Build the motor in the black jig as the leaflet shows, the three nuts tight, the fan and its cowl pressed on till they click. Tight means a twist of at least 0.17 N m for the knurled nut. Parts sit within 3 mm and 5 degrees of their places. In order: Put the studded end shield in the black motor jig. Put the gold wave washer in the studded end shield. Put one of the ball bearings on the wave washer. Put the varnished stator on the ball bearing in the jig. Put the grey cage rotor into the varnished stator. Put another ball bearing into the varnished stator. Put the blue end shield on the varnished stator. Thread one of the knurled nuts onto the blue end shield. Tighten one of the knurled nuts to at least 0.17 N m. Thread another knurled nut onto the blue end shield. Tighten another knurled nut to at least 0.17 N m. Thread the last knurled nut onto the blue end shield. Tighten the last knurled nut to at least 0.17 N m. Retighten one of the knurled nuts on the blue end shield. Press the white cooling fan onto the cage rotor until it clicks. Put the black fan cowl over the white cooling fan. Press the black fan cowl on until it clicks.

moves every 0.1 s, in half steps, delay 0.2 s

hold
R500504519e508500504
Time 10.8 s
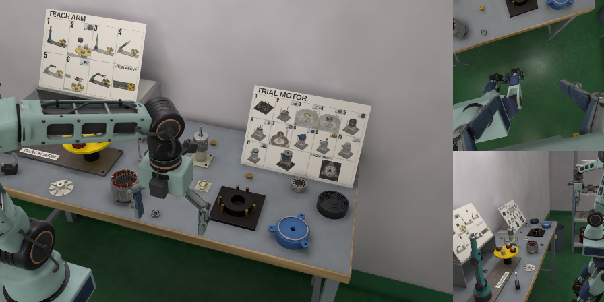C539 R476683407500600500595500470138e396602373

R499512551500504500500e515496518
R501500502500500500500
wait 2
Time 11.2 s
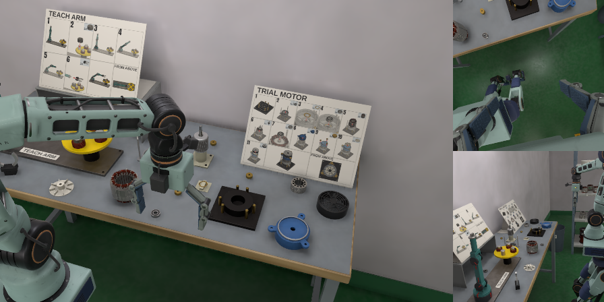C539 R476684411500600499595500470138e397602374

hold
hold
R502502499
R517508507
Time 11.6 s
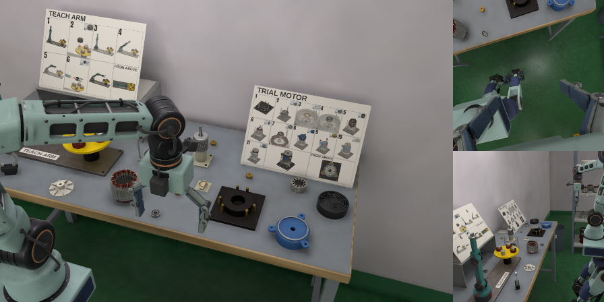C539 R476684409500600500595500470138e397602373

R533516522
R545524541
R545528560
R533530580499502498500
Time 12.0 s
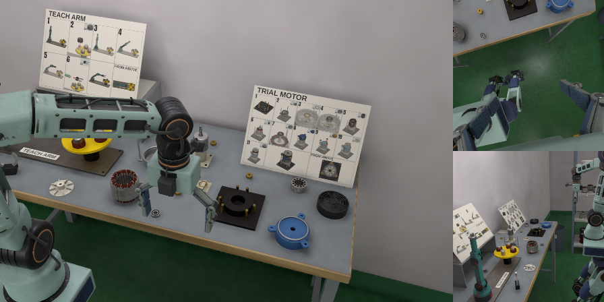C539 R482687413499600500595501470138e401600385

R519530595499504498497
R504528600501504497500
R493526605501506497496
R482522604502508499500
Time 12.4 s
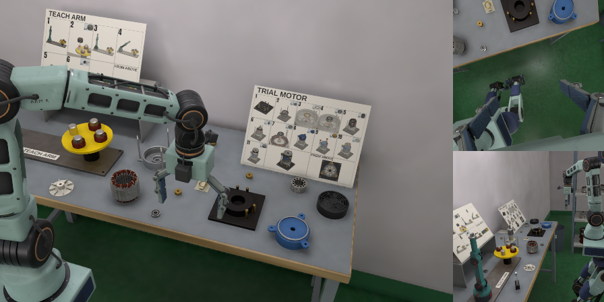C539 R487693433499600499595500468135e405600410

R476520604502506499500
R471518604502506499500
R468518601502506499496
R465518599502508499500
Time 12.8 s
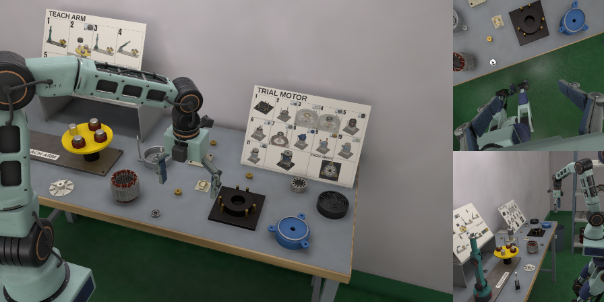C539 R482698455500600499593500463134e405602421

R464518602502506499500
R462518601502506499500
R461518599502506499497
R460516597503506501500
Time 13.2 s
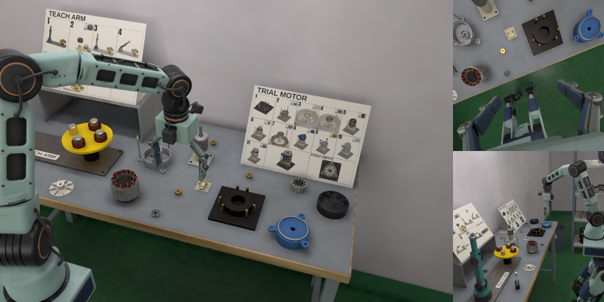C539 R473702477500600499591499458130e403606432

R460518597503506501500
R461518599502508499500e483532559
R461518599500508500497
R462520596502506499500
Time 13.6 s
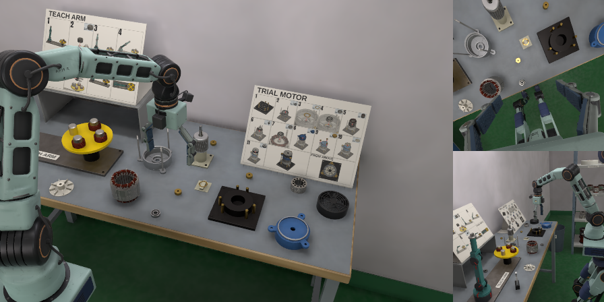C539 R464706498500600499588500453127e400612444

R461522599503506501500
R463522598503506501500
R467524599502506499500
R470528602502506499500
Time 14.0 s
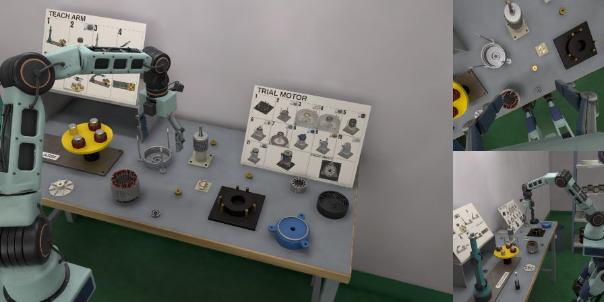C539 R456711519500600499586500449124e398621457

R474530600502506499500
R478536599502508499500
R483540595503506501500
R485548588503506501500
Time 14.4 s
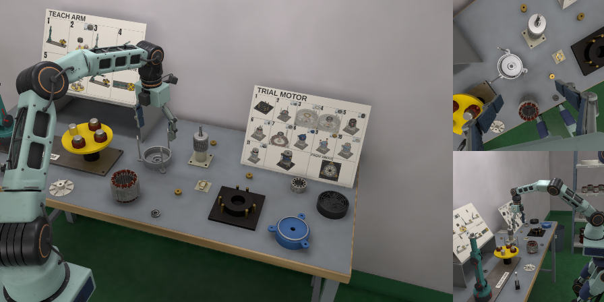C539 R450717541500600499583499444124e400635469

R489556572
R492554543502504499500e508556527
R499546520
R500528506
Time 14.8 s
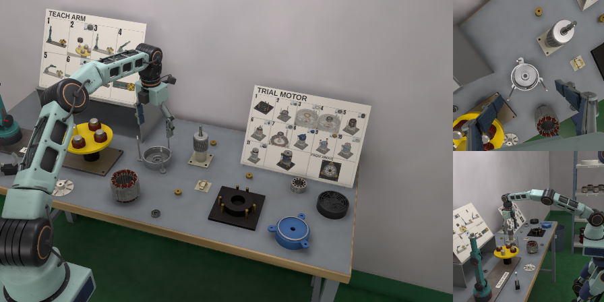C539 R446729556500600498581499441124e406652479

R503514501
hold
R502500499502500499500
hold
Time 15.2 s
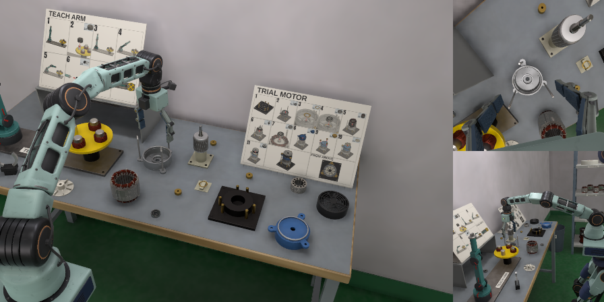C539 R446733556500600499581500441124e405654480

hold
hold
R496516501
R492532503
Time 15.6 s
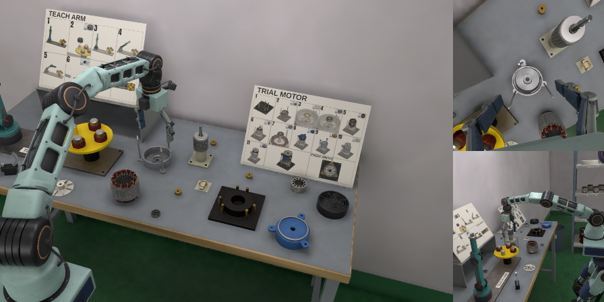C539 R447733556500600500581500441124e405653480

R494550502
R498560501
R500572500
R500576500
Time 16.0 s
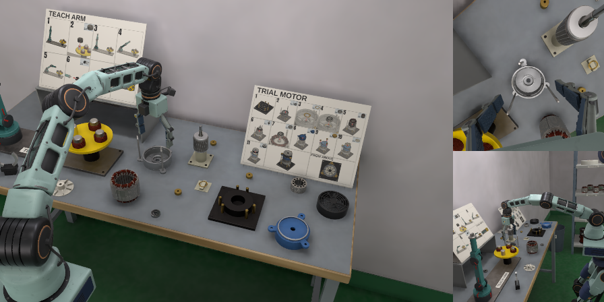C539 R446744557500600500581500441124e404656481

R500568500
R500552500
R500536500
R500522500
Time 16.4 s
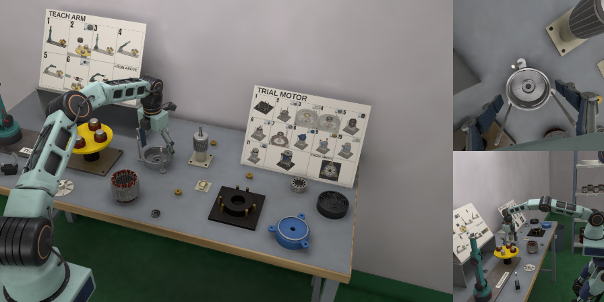C539 R445758556500600500581500441124e405662483

R500510500
R500504500
hold
R500500500500500500473
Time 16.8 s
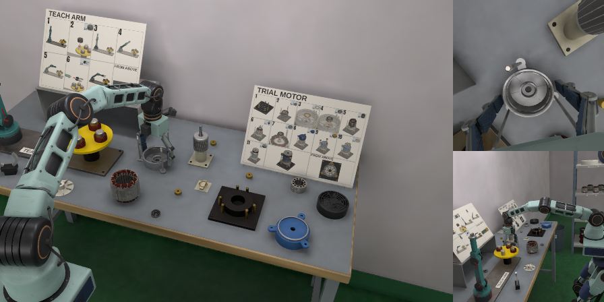C539 R446760557500600500581500441124e405664483

hold
R500500500
hold
hold
hold
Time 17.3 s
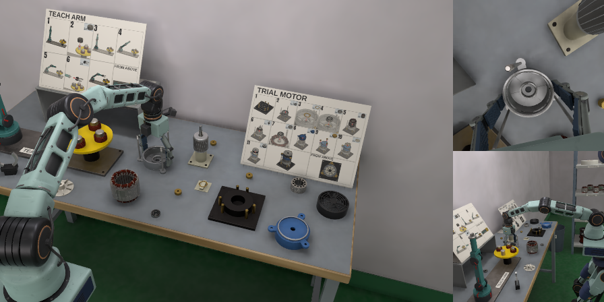C539 R445760557500600500581500441107e405664483

hold
hold
R501482497500498500500
R506462492e494478494
R520444472500494500500e493456486
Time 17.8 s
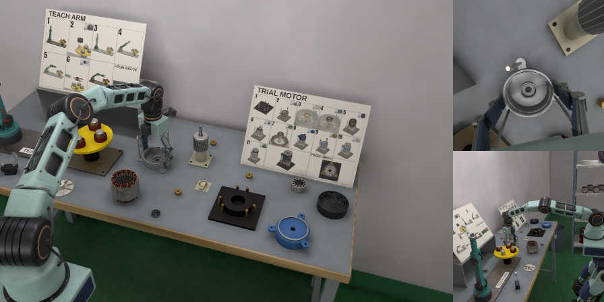C539 R446759556500600500581500441107e405663483

R537438449500492500500e496438478
R552444431500492500500
R561456421498492501500
R567468419498490501500
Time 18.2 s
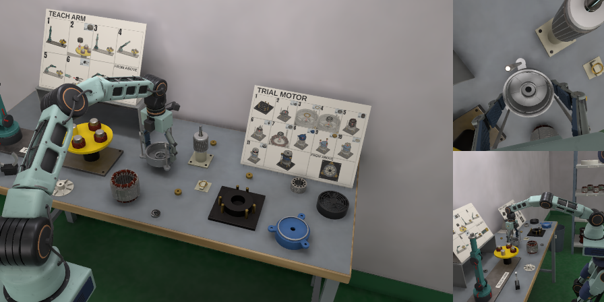C539 R455747545500600500584501446107e404651479

R568472423498490501500
R574474423497492499500
R578476426499492498500
R579478429500490500500e537480478
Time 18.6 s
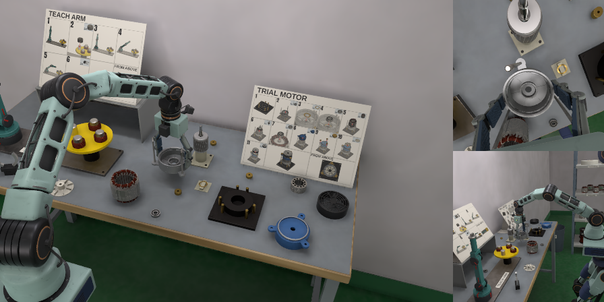C539 R468742530500600500588500452107e410641472

R580478431500490500500
R583480434497492499500
R586480437497492499500
R588480443500492500500
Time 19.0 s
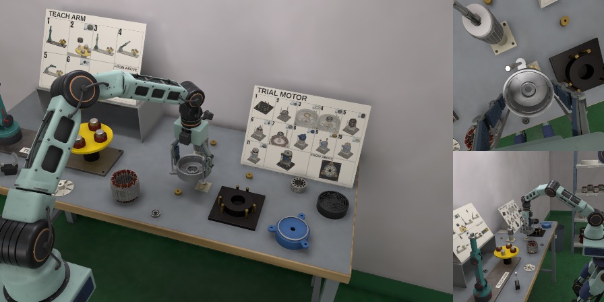C539 R486738515500600500591500458107e419637467

R591482444499490498500
R593488446499490498500
R593496452499492498500e563528486
R580510461500492500500e558536490
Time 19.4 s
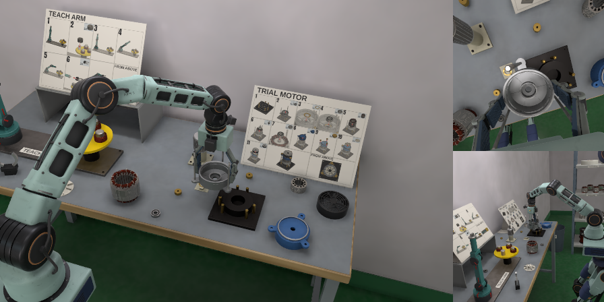C539 R506735503500600499594500465107e433639463

R564522471
R540532481501496497500
R519536493501496497500
R504526501
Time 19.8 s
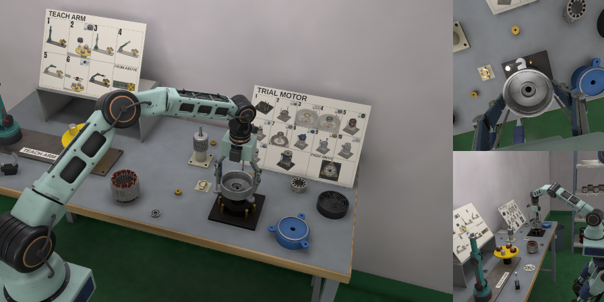C539 R521741496500600500595500470107e444646461

R500510500
R499500498
hold
hold
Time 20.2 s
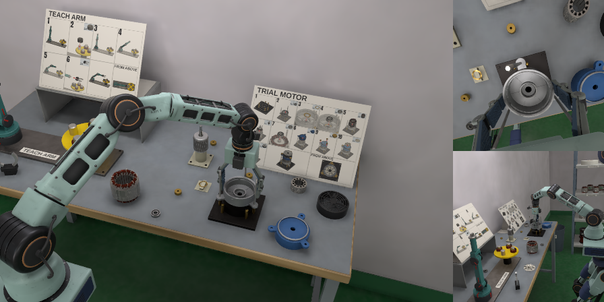C539 R521743496500600500596500470107e444648461

hold
hold
R500498500
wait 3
R494502502
R493510505
R494516506
R497520503
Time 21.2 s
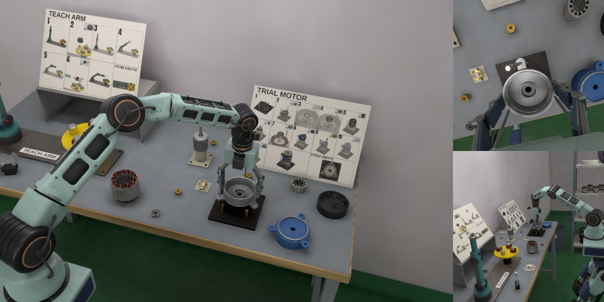C539 R520744497500600500595500470107e444648462

R500520500
R500518500
R500510500
hold
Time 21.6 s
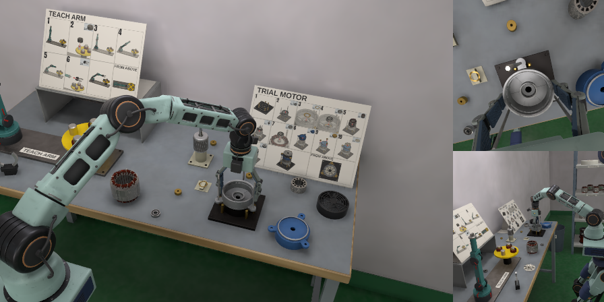C539 R520749497500600500595500470107e445650463

hold
R500502500500500500515
hold
hold
